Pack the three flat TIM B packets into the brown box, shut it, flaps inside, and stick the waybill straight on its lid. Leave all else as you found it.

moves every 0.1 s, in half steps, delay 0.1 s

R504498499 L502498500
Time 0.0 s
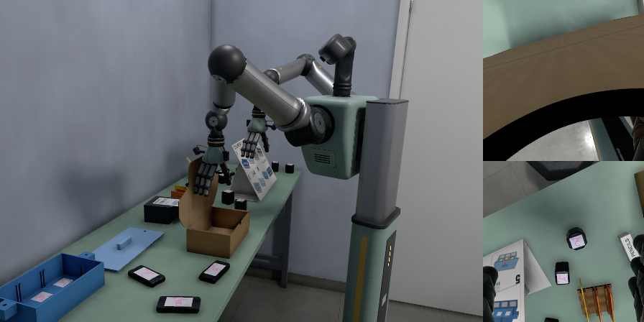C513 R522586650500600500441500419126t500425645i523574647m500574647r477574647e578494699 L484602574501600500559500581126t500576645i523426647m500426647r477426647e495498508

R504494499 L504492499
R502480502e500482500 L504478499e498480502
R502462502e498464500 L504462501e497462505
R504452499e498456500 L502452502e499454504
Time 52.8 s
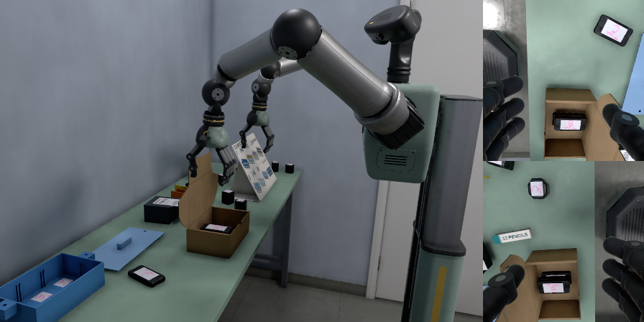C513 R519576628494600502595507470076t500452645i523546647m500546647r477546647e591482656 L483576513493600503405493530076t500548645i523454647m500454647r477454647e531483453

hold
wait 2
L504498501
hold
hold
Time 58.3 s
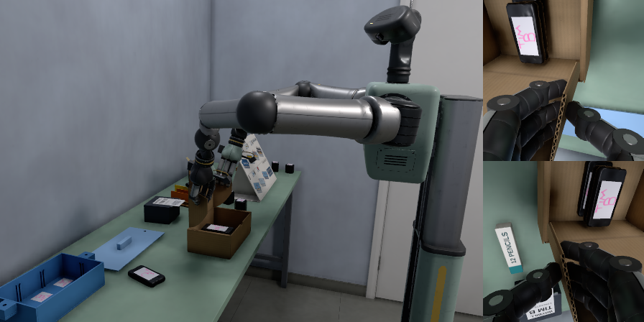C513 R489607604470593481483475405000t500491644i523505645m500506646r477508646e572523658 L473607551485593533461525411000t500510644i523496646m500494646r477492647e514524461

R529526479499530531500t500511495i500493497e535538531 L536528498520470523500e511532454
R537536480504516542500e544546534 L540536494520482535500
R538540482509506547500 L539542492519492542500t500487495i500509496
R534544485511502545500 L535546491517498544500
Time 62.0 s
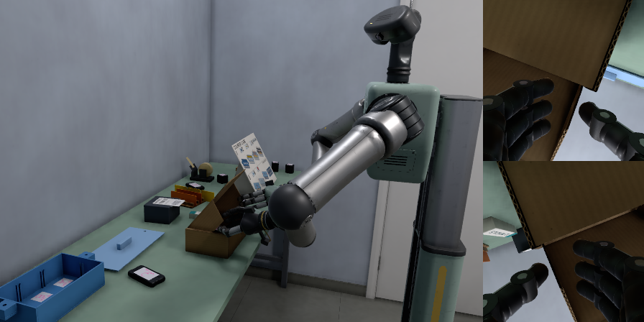C513 R511626594406533500489471405027t500475645i523518646m500519646r477519647e595573662 L497626546421533552456530415027t500526645i523481647m500481647r477480647e533572444

R539474514515472492500t500504500 L525474466484526500500t500496500
R522478527518462487500i500501500 L505478465478536501500
R515484532520456483500 L493484465474542500500t500497500
R516488538521456481500 L488486461473544496500
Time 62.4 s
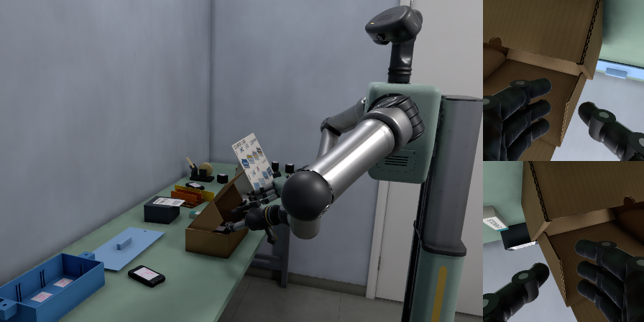C513 R518620598410540484509482402026t500477644i523520646m500521646r477520647e607562673 L501621540433540563439518423026t500523645i523480646m500480647r477480647e537561429

R518488538521456481500 L490486459473544496500
R516484538521456481500 L488482459471544496500
R512482537523458478500 L486480464469542497500
R506476536526462474500 L481474469465538495500
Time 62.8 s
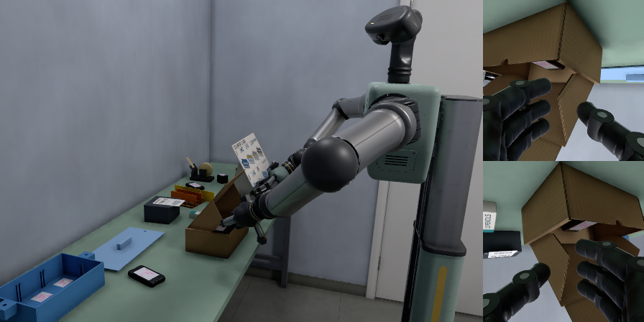C513 R521617605424555465539495408025t500478644i523520646m500521646r477520647e620541681 L500618532456554571417506444025t500522645i523479646m500480647r477480647e544541416

R499468535530466473500e478438501 L480468473461534494500
R497460533534470470500 L478460477457530497500
R495454531536474470500 L477454481455526497500
R494452525536474470500 L473452484455526497500e444432559
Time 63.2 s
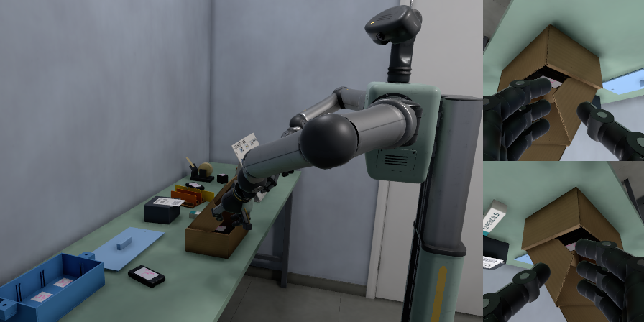C513 R521610612446576464561505421025t500478644i523520646m500521646r477520647e618528682 L496611526474575561406495466025t500522645i523479646m500480647r477480647e543531416

R497454517536474470500 L468452489455526499500
R506456501534472472500 L456458501458528501500
R514454484534470472500 L440466515460532500500
R525458464532468473500e408424441 L420476535468536501500
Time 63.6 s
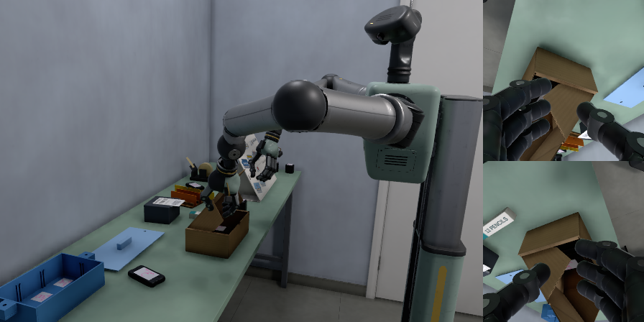C513 R522601613470592476578510438025t500478644i523520646m500521646r477520647e603515677 L488603525486591539401489490025t500522645i523479646m500480647r477480647e531517429

R530460445528468473500e406428430 L404486549474538502500
R530460422526468474500e401426410 L400494558478538501500
R522456406524468474500e398424388 L403500566482538503500
R498456397519476479500e404438379 L419508581489534506500
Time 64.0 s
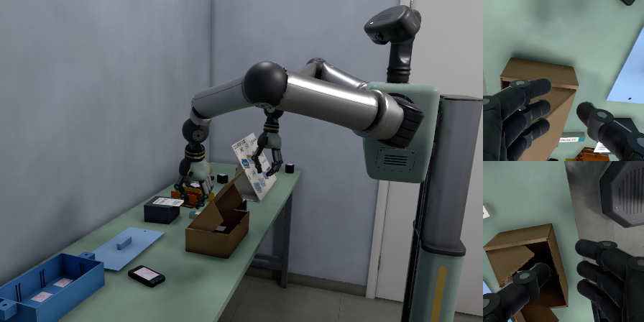C513 R529593600492599492592504461025t500478644i523520646m500521646r477520647e584499662 L467601535496597524403490521025t500522645i523479646m500480647r477480647e518509458

R476456394512484484500 L440516596495526505500
R463462403505492491500 L468524606503518506500
R459470415499498496500 L489530613509512507500
R468478438500500498500 L502534615511508506500
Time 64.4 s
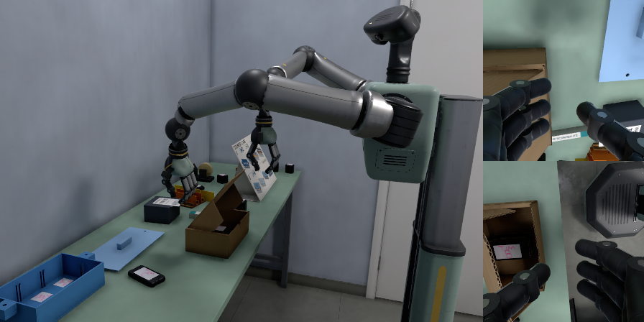C513 R523585577503600499596497471025t500478644i523520646m500521646r477520647e567489637 L455606557497597523409488539025t500522645i523479646m500480647r477480647e513512489

R480484461 L505534613511504504500
R491490481 L506530602510504502500
L505526586511504504500
L504518562509502505500
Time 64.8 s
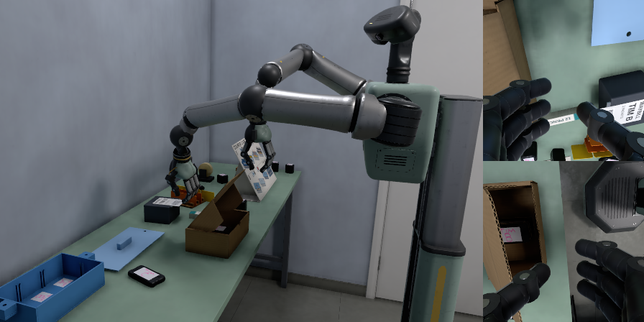C513 R519582570503600499596497471025t500478644i523520646m500521646r477520647e562488627 L454613580497595530411483542025t500522645i523479646m500480647r477480647e516523509

R502500500 L504510538
L504504516502500502500
R502498498 L504500501
hold
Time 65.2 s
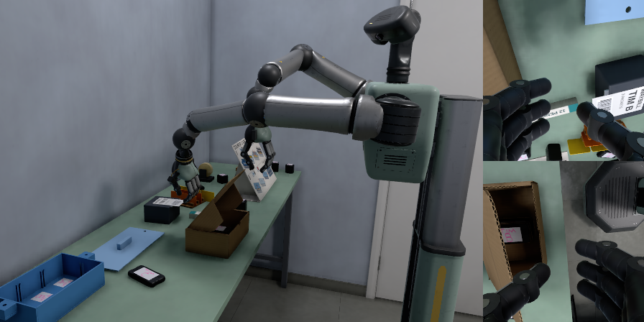C513 R519582570503600499596497471025t500478644i523520646m500521646r477520647e562488627 L455615588495594533412481543025t500522645i523479646m500480647r477480647e519528518

hold
hold
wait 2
L505498495
hold
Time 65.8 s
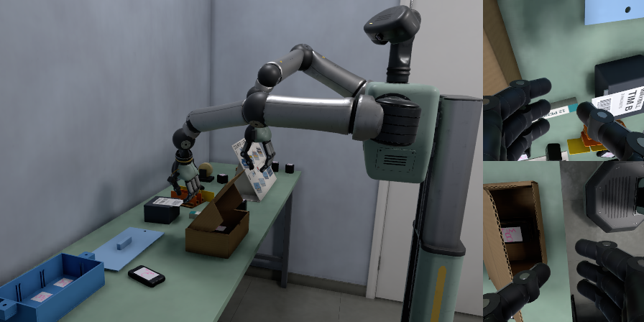C513 R519582570503600499596497471025t500478644i523520646m500521646r477520647e562488627 L455615588495594533412480543025t500522645i523479646m500480647r477480647e519528517

hold
hold
L510520496t500497500i500503500m500504500r500505500
L514544496500502500500t500495500i500505500m500505500r500506500
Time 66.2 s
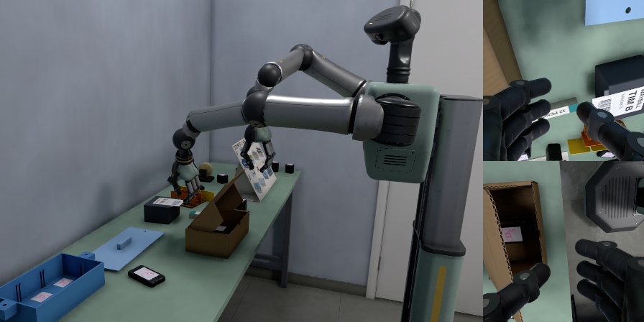C513 R519582570503600499596497471025t500478644i523520646m500521646r477520647e562488627 L455615588495594533412480543025t500522645i523479646m500480647r477480647e519527517

L516558496m500505500r500506500
L515558494t500495500i500505500m500506499r500506499
L519554493t500495500i500505500m500506499r500506499
R502502500 L523546492500502500500i500505500m500505500r500506500
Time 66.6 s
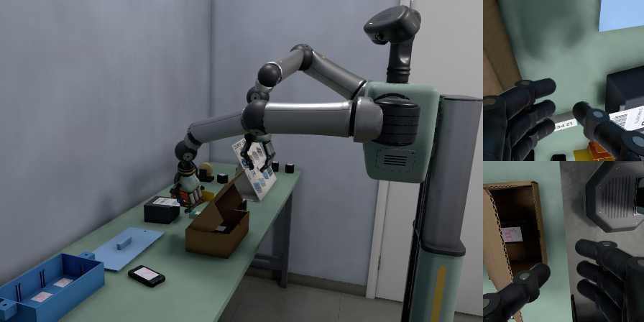C513 R519582570503600499596497471025t500478644i523520646m500521646r477520647e562488627 L457627587496594533412481544015t500518645i523484646m500485647r477486647e518534516

R490514502 L525532492t500495500i500505500m500504500r500505500
R481528505500502500500 L525520492t500495500i500505500m500504500r500505500
R477534506 L515508494i500505500m500505500r500505500
R480534503500502500500 Lt500495500i500505500
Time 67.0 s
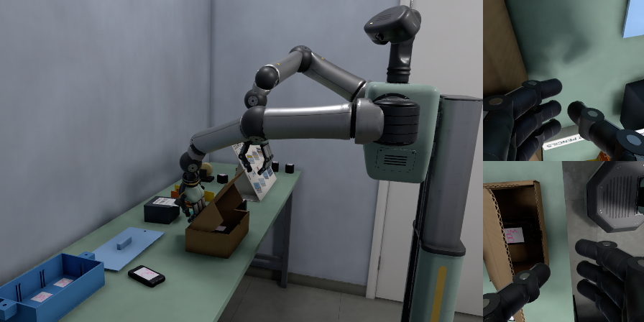C513 R517585571503600499595496470025t500478644i523520646m500521646r477520647e561490627 L462635586496594533412481544004t500512645i523490647m500491646r477492647e517537513

R490530502e489516492 L506500497t500495500i500504500m500503500
R500526500e491512495
R510522496e494514501 Lt500496498i500502499m500503499r500503499
R514528496e492518503 Lt500497498r500502499
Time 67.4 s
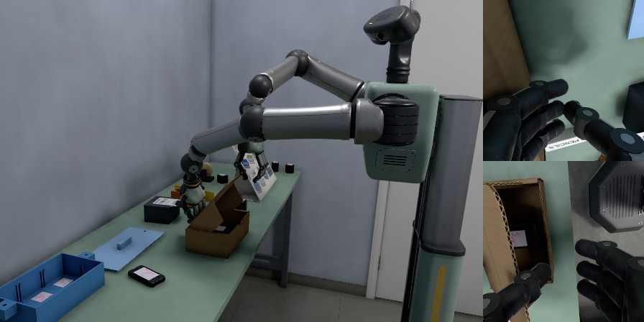C513 R514592571504600499595496470023t500480644i523520646m500521646r477520647e558493625 L462635586496594533412481544000t500509645i523495646m500494647r477496647e517537512

R512532496t500496502 Lt500497498
R510536498t500494502 L502500500
R512542496500500500500t500492503
R512548498t500489503
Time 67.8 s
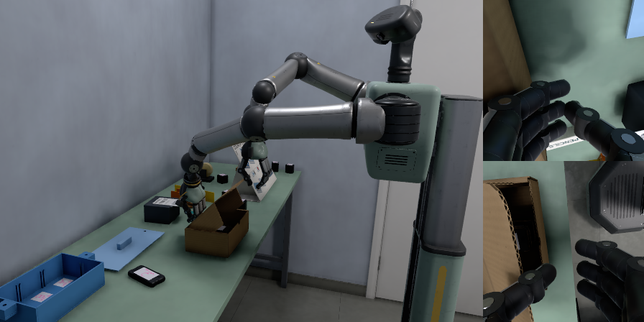C513 R517597570503600499595497470018t500485643i523520646m500521646r477520647e557496626 L462635586496594534412480544000t500509645i523497645m500496646r477498646e517537512

R508556499500500502500t500487504 Li500499501
R502560500501500504500t500485504 Lt500496498m500499500
R496562503503500506500t500484504 Lt500496498
R492560503504500510500t500485503
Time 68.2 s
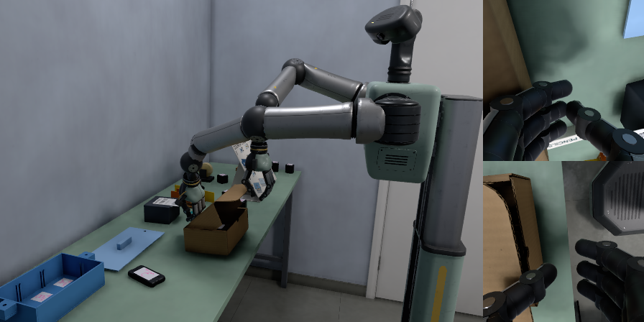C513 R520608569499600500595500470020t500483644i523520646m500521646r477520647e555502626 L462634586496594533413481544000t500510645i523498645m500497646r477498646e517537513

R488556504504500514500e488528490 Lt500497498m500499500
R483552507504500516500
R477548508505500517500t500495500
R471544511507500519500t500498500
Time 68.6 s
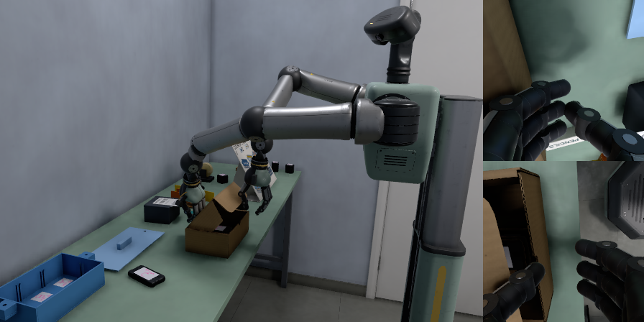C513 R517621570490599503595511470031t500472647i523520646m500521646r477520647e552509624 L462635586497594533412481544000t500510644i523497646m500495647r477498646e517537512

R467538511507500519500t500500499
R465532511505500517500t500502499
R468526513504500516500t500503499
R475518510504500512500t500503500
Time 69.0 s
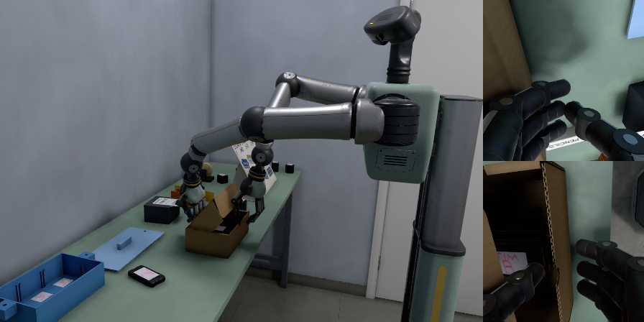C513 R509629572476597507592525471031t500472646i523520646m500521646r477520647e550515622 L462635586496594533412481544000t500510644i523497646m500495647r477498646e517537512

R487510506t500504500
Rt500504500
Rt500503499
R500498500t500503499
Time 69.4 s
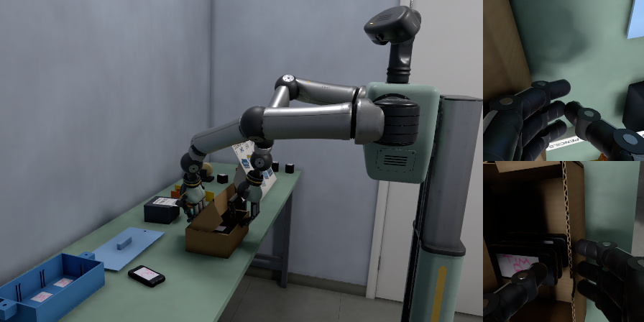C513 R505632574470595509591531472027t500476646i523520646m500521646r477520647e549517621 L462635586496594533412481544000t500510644i523497646m500495647r477498646e517537512

R504496497t500500499i500502500m500502500r500502499
R519488493499500496500t500495500i500506501m500505501r500506500
R538478486497500492500t500490500i500509501m500508501r500509500
R552464482496500488500t500485500i500511500m500510500r500511500e507472507
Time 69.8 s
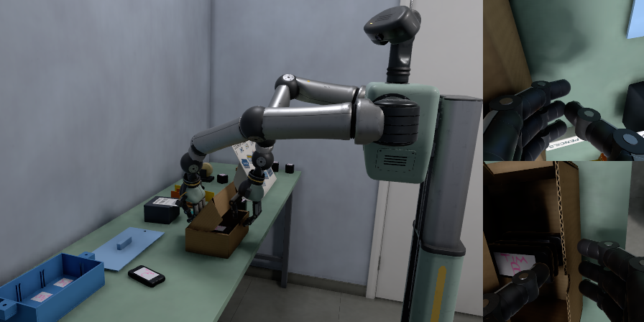C513 R508630573472596509591529471030t500476645i523523647m500523647r477523647e550516621 L462635586497594533412481544000t500510644i523497646m500495647r477498646e517537512

R560454481496500486500t500483499i500511500m500511500r500511500e509464507
R558444481496500484500t500484499
R550438482496502484500t500488499i500504500
R537428488496500488500
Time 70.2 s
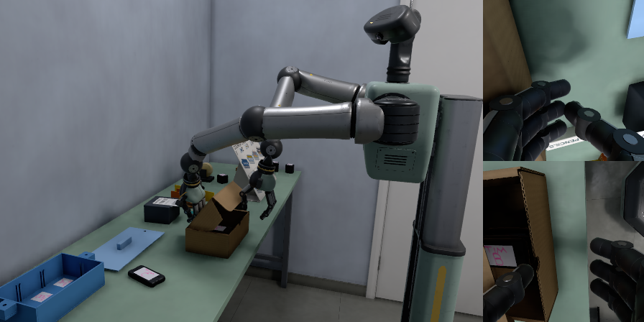C513 R520620569481598506594520470057t500460644i523535647m500534647r477534647e552509623 L462635586497594533412481544000t500509644i523497646m500495647r477498646e517537512

R523420492496500490500t500499500
R506418499t500505501
R494420503t500507501
R492438501e518462501
